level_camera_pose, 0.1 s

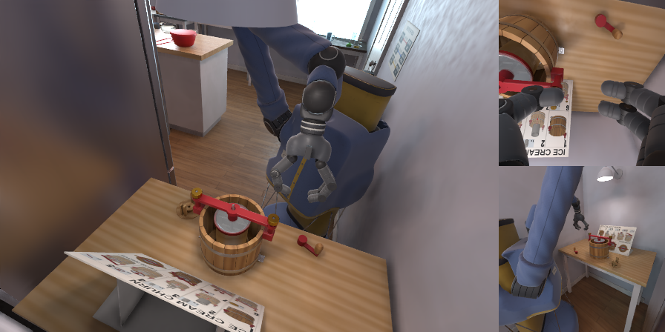R 175 465 432, -3 94 -35, 96 -7 -27, 46, tips 0 -35 158, 15 34 160, -15 33 160. Base. Camera 738, 5 65 76, 100 -8 0
R544616358497594465596493473046t500500500i500500500m500500500 B500500500

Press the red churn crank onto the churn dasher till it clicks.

R549620361498592461599497487046
